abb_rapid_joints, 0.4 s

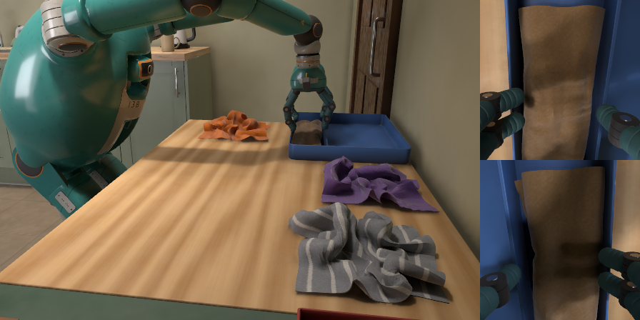R joints 127 38 -106 64 113 -70 -132, 636 -70 61, 6 0 -100, -100 0 -6, 65, tips 0 -42 145, 12 40 147, -12 40 147. L joints 126 35 -103 62 110 -72 -131, 635 53 63, 6 1 -100, 100 0 6, 60, tips 0 40 145, 12 -38 146, -12 -38 146. Torso joints 370. Base. Camera 635 -1124 318, -16 93 -32, 99 17 -1
T_ROB_R: MoveAbsJ [127.4,37.7,-106.3,64.0,112.7,-69.6,-132.5], vmax, fine, tool0;
T_ROB_R: g_MoveTo 65.0;
T_ROB_R: Set_thumb [0.0,-41.8,145.5];
T_ROB_R: Set_index [11.5,40.4,146.7];
T_ROB_R: Set_middle [-11.5,40.1,146.9];
T_ROB_L: MoveAbsJ [126.4,35.2,-103.2,61.8,110.3,-72.1,-130.9], vmax, fine, tool0;
T_ROB_L: g_MoveTo 60.2;
T_ROB_L: Set_thumb [0.0,39.6,145.2];
T_ROB_L: Set_index [11.5,-37.6,146.5];
T_ROB_L: Set_middle [-11.5,-37.7,146.5];
Set_torso [370.5];
Set_base [0.0,0.0,0.0];

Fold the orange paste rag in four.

T_ROB_R: MoveAbsJ [128.4,38.3,-105.6,64.3,112.9,-71.0,-132.5], vmax, fine, tool0;
T_ROB_R: g_MoveTo 76.9;
T_ROB_R: Set_thumb [0.0,-47.0,145.5];
T_ROB_R: Set_index [11.5,45.8,146.7];
T_ROB_R: Set_middle [-11.5,46.2,146.9];
T_ROB_L: MoveAbsJ [127.2,35.7,-102.4,61.7,110.7,-73.6,-131.2], vmax, fine, tool0;
T_ROB_L: g_MoveTo 73.3;
T_ROB_L: Set_thumb [0.0,45.5,145.2];
T_ROB_L: Set_index [11.5,-43.8,146.5];
T_ROB_L: Set_middle [-11.5,-43.9,146.5];
Set_base [0.2,0.2,0.0];
